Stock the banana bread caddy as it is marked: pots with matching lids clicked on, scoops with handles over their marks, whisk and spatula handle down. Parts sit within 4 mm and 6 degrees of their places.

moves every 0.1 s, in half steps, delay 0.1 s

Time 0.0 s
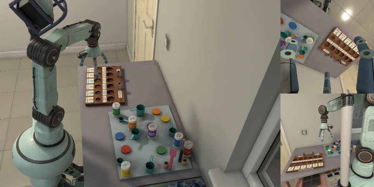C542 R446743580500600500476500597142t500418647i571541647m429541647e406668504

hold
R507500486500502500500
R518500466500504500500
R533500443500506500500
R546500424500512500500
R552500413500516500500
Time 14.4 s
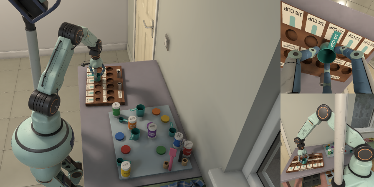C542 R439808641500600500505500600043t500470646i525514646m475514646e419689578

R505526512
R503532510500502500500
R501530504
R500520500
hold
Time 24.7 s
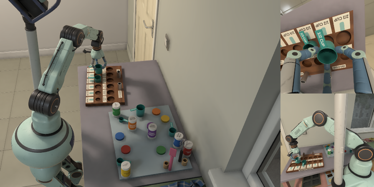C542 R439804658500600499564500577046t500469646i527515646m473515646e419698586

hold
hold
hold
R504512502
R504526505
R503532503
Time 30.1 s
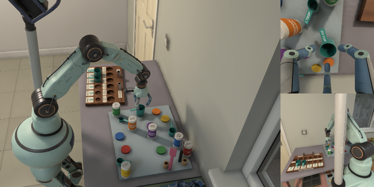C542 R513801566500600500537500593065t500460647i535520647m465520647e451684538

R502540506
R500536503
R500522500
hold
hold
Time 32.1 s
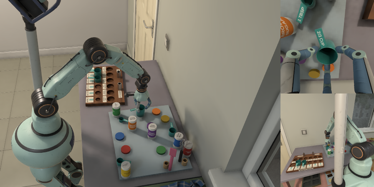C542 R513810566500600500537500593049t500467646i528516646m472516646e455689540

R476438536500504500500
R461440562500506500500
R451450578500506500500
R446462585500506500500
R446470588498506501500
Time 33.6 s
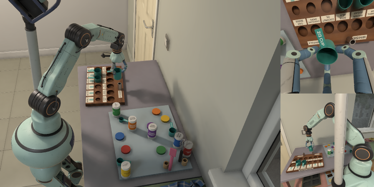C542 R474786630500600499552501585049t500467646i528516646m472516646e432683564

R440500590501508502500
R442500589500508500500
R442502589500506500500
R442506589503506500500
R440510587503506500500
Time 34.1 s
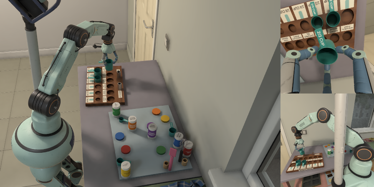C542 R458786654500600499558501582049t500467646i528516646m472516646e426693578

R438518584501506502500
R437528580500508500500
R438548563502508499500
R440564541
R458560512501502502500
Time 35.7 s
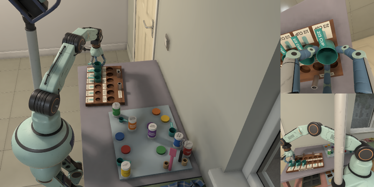C542 R436810675500600500563501577049t500467646i528516646m472516646e417715596

hold
Rt500503499i495497499m504498499
Rt500499500i499500500m500500501
Rt500498500i502501500m498501500
Rt500496500i503502500m497502500
hold
Rt500499500i502501500
Rt500499500i502502500m497501500
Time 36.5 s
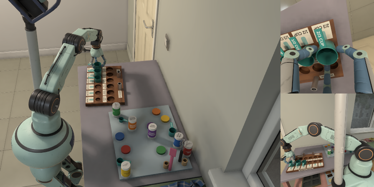C542 R436810675500600500563500577057t500462646i531517646m469518646e417715596

Ri502502501m497501501
Rt500499501
hold
Ri501500500m499501500
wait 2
R500474500
R505448496
R523436475500502500500
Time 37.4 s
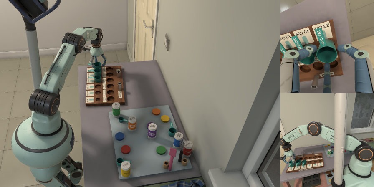C542 R436807675500600500563500577062t500461647i534519647m466520647e416714596

R546442453500504500500t500498500i501501500m499501500
R562460437500506500500
R571480426500506500500
R574494421500506500500
R576500422499506498500
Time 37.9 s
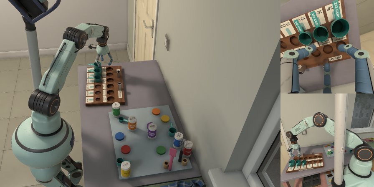C542 R451796659500600501567500575065t500460647i535520647m465520647e422700586

R574504424497506500500
R576506422498506501500
R576506422500506500500
R576506422499506498500
R574508421499506498500
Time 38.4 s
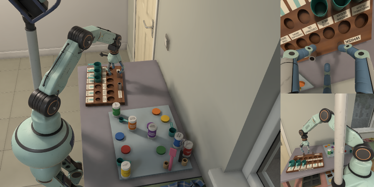C542 R471797638500600501571500571065t500460647i535520647m465520647e432692574

R574508424499506498500
R574508424499506498500
R574508424500508500500
R574510424500508500500
R574510424499506498500
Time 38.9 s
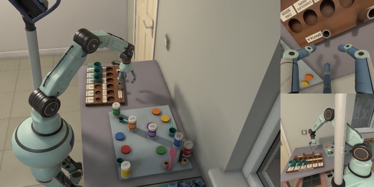C542 R492799617500600501575500566065t500460647i535520647m465520647e441690564

R574510424497506500500
R576510422500506500500
R576512422500506500500
R574512421499506498500
R574512424499506498500
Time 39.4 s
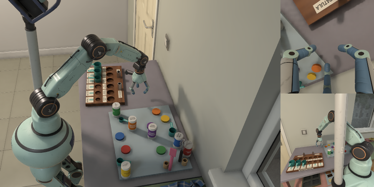C542 R512802596499600500579500562065t500460647i535520647m465520647e451693554

R574512424499506498500
R574514424500506500500
R576514422500506500500
R573516422499504498500
R573518422499504498500
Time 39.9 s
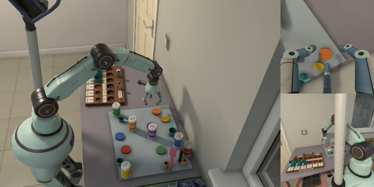C542 R533806575499600500582500557065t500460647i535520647m465520647e462700545

R573522425499504498500
R571528429
R554528443
R536522462
R519512479
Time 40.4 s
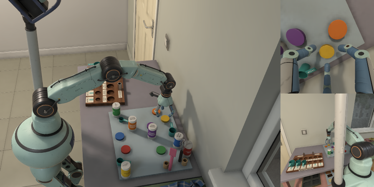C542 R549812558499600500583500556065t500460647i535520647m465520647e473713537

hold
R500502500500502500500
hold
hold
R503514503
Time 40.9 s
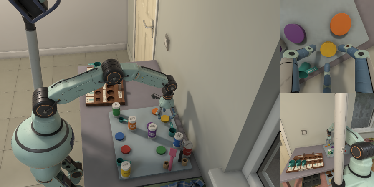C542 R551814556500600500583500555065t500460647i535520647m465520647e474716536

R507530505
R505536503
R501532502
R500520500
hold
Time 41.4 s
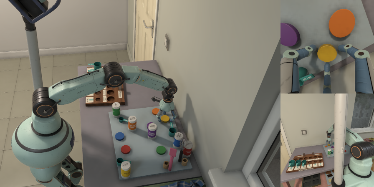C542 R552821556500600500583500555065t500460647i535520647m465520647e476721536

R500500500
Rt500506500i495497500m505497500
Rt500512500i490494500m510494500
Rt500512500i490494500m510494500
Rt500508498i490495497m509494497
Rt500517493i478487490m522487490
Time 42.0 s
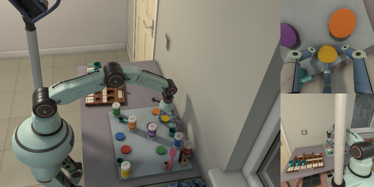C542 R552821556500600500583500555050t500468647i529517647m471517647e476721536

Rt500527487i466481480m534480480
Rt500528486i466480479m535480479
Ri466481479m536480479
Rt500527487i466481479m536479478
Ri465481479
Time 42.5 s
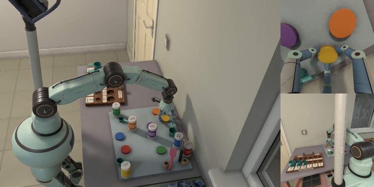C542 R552821556500600500583500555047t500470645i527515646m472517646e476721536

hold
R500496500
R497474497
R494448492
R483424477500498500500
R472412461
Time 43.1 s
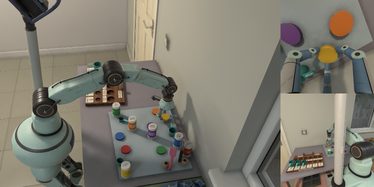C542 R551815556500600500583500555047t500471645i527516646m472517646e475717536

R462414446500498500500
R454422434500498500500
R451436424
R451446418498498501500
R449460412500496503500
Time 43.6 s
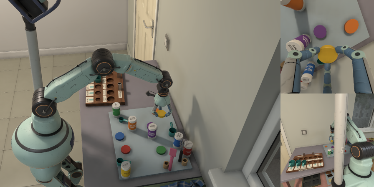C542 R541794540501600500582499557047t500471645i527516646m472517646e463694527

R445472408500496503500
R446484406
R445490405498498501500
R445496402498496501500
R445498402
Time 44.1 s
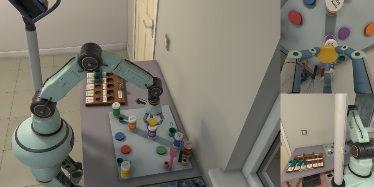C542 R527787516500600500581499559047t500471645i527516646m472517646e452680515

R444500403498498501500
R446500406t500526488i464482478
R445500405498498501500
R447502404
R445506402498498501500
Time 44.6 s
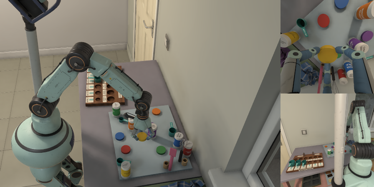C542 R512787490500600500579500561047t500471645i526516646m472517646e443674505

R447508404
R446514406498498501500
R448520411
R460522429
R472520448
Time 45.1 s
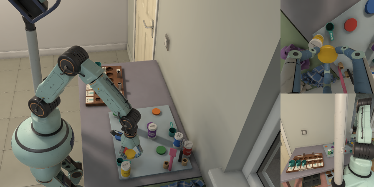C542 R497790464500600500578500562047t500471645i526516646m471517646e438672495

R486512475
hold
hold
hold
R500500500
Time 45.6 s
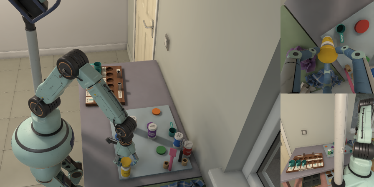C542 R494793457500600500578500562047t500471645i526516646m471517646e438673492

R500508500
R498520501
R498528501
R500528500
R500522500
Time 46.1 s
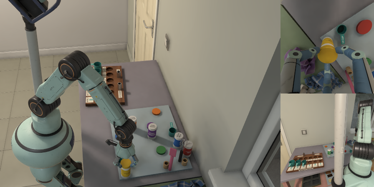C542 R493797457499600500578501562047t500471645i526516646m471517646e440674491

hold
Ri465480479
hold
hold
R500508500t500525489i465481479m537479477
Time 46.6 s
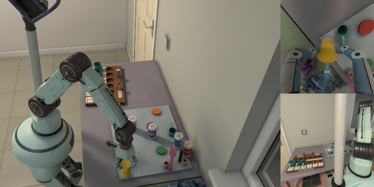C542 R493799457500600500578501562047t500470645i527516646m472517646e441676490

R500518500
R500522500
R500526500
R500526500t500527487i466480479m535479479
R500522500
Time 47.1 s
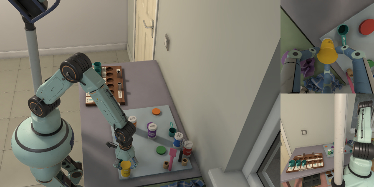C542 R493801457500600499578500562046t500470645i527515645m472516645e442676490

R499508498
R499492498
R500478500
R500466500
R500474500
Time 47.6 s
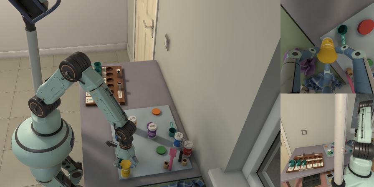C542 R493798457500600500578500562046t500470645i527515645m472516645e441675491

R500490500
hold
hold
R500508500
R500516500
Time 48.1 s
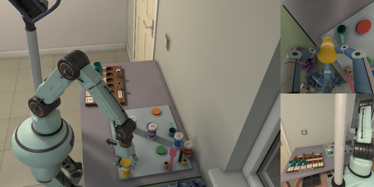C542 R493795457500600500578501562046t500470645i527515645m472516645e439674492

R501520502
R501518502
R500512500
hold
hold
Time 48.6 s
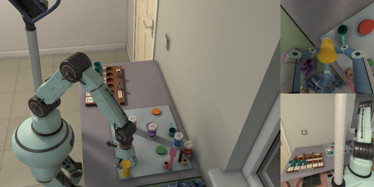C542 R493799457499600500578501562046t500470645i527515645m472516645e441676490

hold
R500510500
R500520500
R500526500
R500532500
R500532500
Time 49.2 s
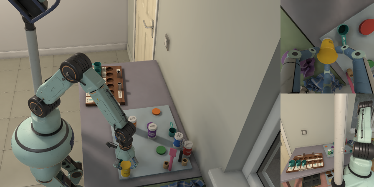C542 R493801457500600499578500562046t500470645i527515645m472516645e442676490

R500526500
R500510500
R500490500
R500474500
R500464500
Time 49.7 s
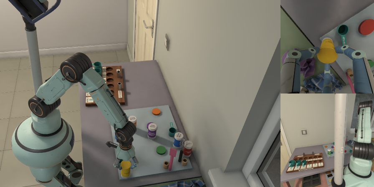C542 R494800457499600500578501562046t500470645i527515645m472516645e442676490

R498474501
R500490500
hold
hold
R495476507
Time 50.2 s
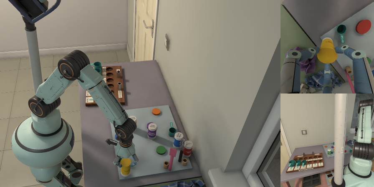C542 R493795457499600500578501562046t500470645i527515645m472516645e439674491

R491450518
R485436541500498500500
R482436568
R479448589
R479464599
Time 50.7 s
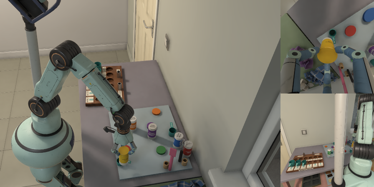C542 R490782468500600499578501563046t500470645i527515645m472516645e430667499

R479476602
R480480603
R480482606
R480484606503498500500
R481486608
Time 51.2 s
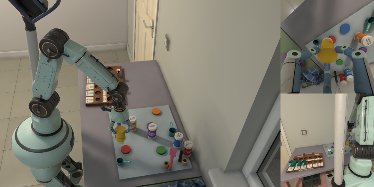C542 R485775496500600499578501563046t500470645i527515645m472516645e418661511

R481486608
R481486608
R482488605
R480488606
R481488608
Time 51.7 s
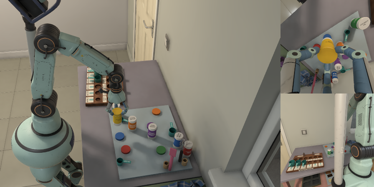C542 R479772524500600499577501563046t500470645i527515645m472516645e409659516

R481488608
R481490608503498500500
R481492608
R483494609
R481500608
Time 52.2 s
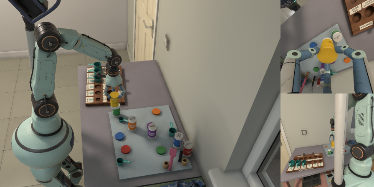C542 R474769553500600499577500564046t500470645i527515645m472516645e408659520

R483502609
R481506611
R483508609
R483512609
R481514608503498500500
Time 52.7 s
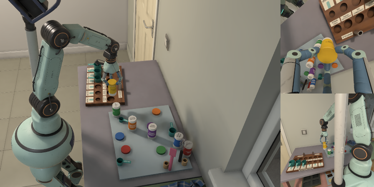C542 R469770582500600499577501564046t500470645i527515645m472516645e414662529

R481516608
R483516606
R484518608
R483518609
R483518609
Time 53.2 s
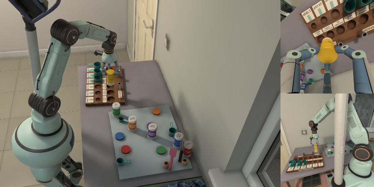C542 R464774610500600499576500565046t500470645i527515645m472516645e421668546

R483518609
R484520608
R486522607
R487522605
R487524605501498502500
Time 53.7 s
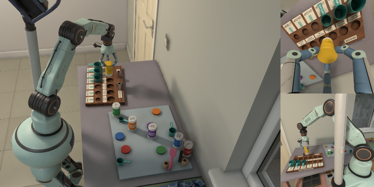C542 R460779639500600499576500565046t500470645i527515645m472516645e424681566

R490530606
R495534602
R495540599502500499500
R497544592
R497542574
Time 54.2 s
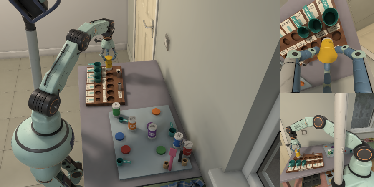C542 R457788667499600499576501565046t500470645i527515645m472516645e425704587

R499532551
R499516527
hold
hold
hold
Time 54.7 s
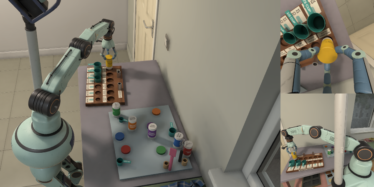C542 R457793676500600500576501565046t500470645i527515645m472516645e425723596

R501512502
R504522502
R504528502
R501528502
R500528500
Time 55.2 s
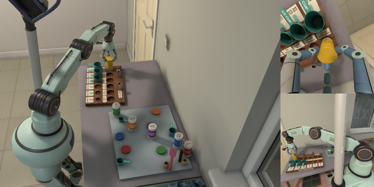C542 R457798677500600500576500565046t500470645i527515645m472516645e426725596

R500524500
R500514500
R500504500
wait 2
Rt500514495i481490492m519489492
Rt500501500i499500500m501500500
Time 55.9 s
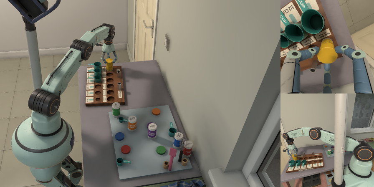C542 R457802677500600500576500565047t500469645i527515645m472517645e426726597

Rt500498500i502501500m498501500
Rt500496500i503502500m497502500
Rm497502500
Ri502501500m498501500
Rt500498500
R500500500t500497501i502502501m498501501
Rt500497501i502502501
Rt500497501i502502501
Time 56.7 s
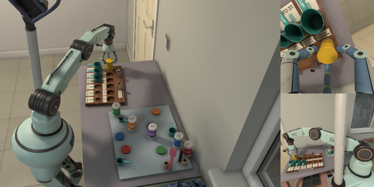C542 R457802677500600500576500565058t500463646i532518646m468519646e426726597

hold
Rm499500500
Ri501501500
R500486500
R500460500
R503442479500494500500
R507440444500488500500
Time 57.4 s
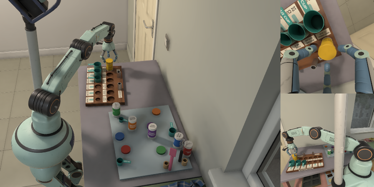C542 R457797676500600500575500566062t500461646i534519646m466520646e426725597

R513450413500484500500t500504500i496498500m504498500
R515470398500482500500
R516486392500482500500t500504500m504498500
R516496389498482501500t500504500i496498500m504498500
R515498388497482500500t500504500i496498500m504498500
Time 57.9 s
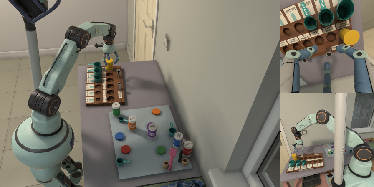C542 R461788652500600501564499577054t500465646i530518646m470518646e427695580

R515500388497480500500t500502500
R514500390498480501500t500511497i486492495m515491495
R516502389498480501500t500504499i495497498m505497498
R516502389497478500500t500512497i486492495m514492495
R516502392497478500500t500495502i506503503m493504503
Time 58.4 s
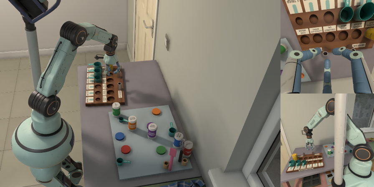C542 R465788622500600501549499587032t500474645i520512644m480512644e427679561

R516502392497478500500i507504503
R516502392498478501500
R514502390498478501500
R514502390499478498500
R516504389499478498500
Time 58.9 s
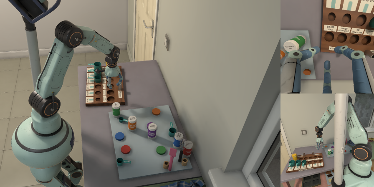C542 R470788592500600501529499596045t500469647i526515646m474515647e425670544

R516504392497478500500
R516504392497478500500
R516504392497478500500
R516506392497478500500
R517510391497478500500
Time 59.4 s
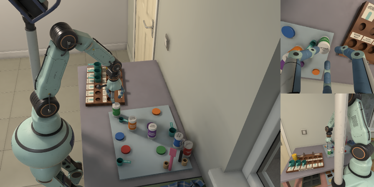C542 R474789562500600501509499600045t500469647i526515646m474515647e423665531

R516514392498478501500
R514516390500478500500
R514518390499480498500
R514518393497480500500
R514520393497480500500
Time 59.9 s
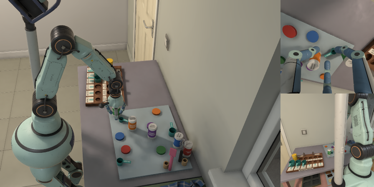C542 R477793533500600501489499599045t500469647i526515646m474515647e423663521

R516522392497482500500
R516524392497482500500
R516524392497484500500
R516524392499484498500
R514526393499484498500
